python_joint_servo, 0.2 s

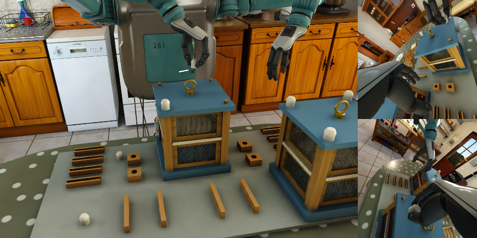R joints 123 21 -100 123 80 -53 55, 372 44 313, 0 -1 -100, 57 82 -1, 14, tips 15 31 124, 21 61 125, 4 59 125. L joints 126 76 -114 116 106 -55 -15, 449 288 285, 0 0 -100, -64 77 0, 60, tips 15 -9 125, 21 -84 126, 4 -84 125. Torso joints 300. Base. Camera 1233 -149 591, -87 14 -48, 17 98 -3
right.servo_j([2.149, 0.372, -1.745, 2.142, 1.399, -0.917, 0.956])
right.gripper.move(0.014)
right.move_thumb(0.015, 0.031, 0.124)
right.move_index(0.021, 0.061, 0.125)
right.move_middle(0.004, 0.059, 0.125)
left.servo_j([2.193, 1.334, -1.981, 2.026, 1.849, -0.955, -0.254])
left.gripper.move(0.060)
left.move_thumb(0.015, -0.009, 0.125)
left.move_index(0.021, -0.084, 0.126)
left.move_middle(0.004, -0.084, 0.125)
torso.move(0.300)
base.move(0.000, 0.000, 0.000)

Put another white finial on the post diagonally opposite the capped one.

right.servo_j([2.122, 0.244, -1.738, 2.055, 1.383, -0.900, 0.955])
right.gripper.move(0.000)
right.move_thumb(0.016, 0.044, 0.120)
right.move_index(0.020, 0.052, 0.123)
right.move_middle(0.004, 0.056, 0.124)
left.servo_j([2.196, 1.334, -1.979, 2.028, 1.850, -0.957, -0.251])
left.gripper.move(0.061)
left.move_index(0.021, -0.085, 0.126)
left.move_middle(0.004, -0.085, 0.125)
